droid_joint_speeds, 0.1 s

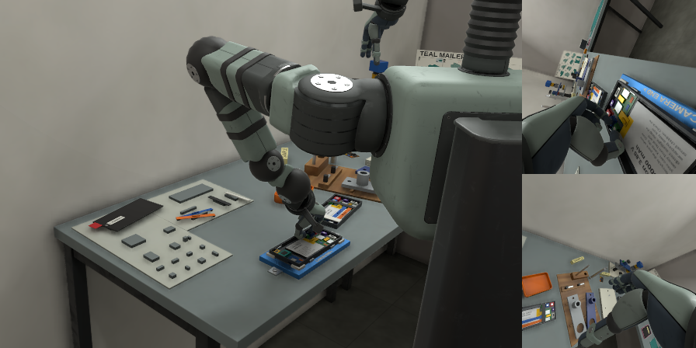R joints 142 -3 57 75 61 -23 -11, 562 12 402, 0 0 -100, 100 0 0, 81, tips 13 -10 103, 18 89 104, 3 90 105, -11 90 102. L joints 102 36 18 126 -20 43 -101, 408 158 20, 24 13 -96, -67 74 -7, 6, tips 15 -25 91, 15 -51 92, 6 -37 56, -9 -35 50. Torso joints 821. Base. Camera -673 388 618, 92 -10 -38, -9 -99 5

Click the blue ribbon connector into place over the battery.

[0.00, 0.00, 0.00, 0.00, 0.00, 0.00, 0.00, 0.00, 0.000, 0.000, 0.000, 0.000, 0.000, 0.000, 0.000, 0.000, 0.000, 0.000, 0.000, 0.000, 0.06, 0.01, -0.01, 0.04, 0.04, 0.00, 0.03, 0.92, 0.000, 0.000, 0.000, 0.003, -0.011, -0.001, 0.000, 0.006, 0.010, 0.000, 0.000, 0.000, 0.000, 0.000, 0.000, 0.00]
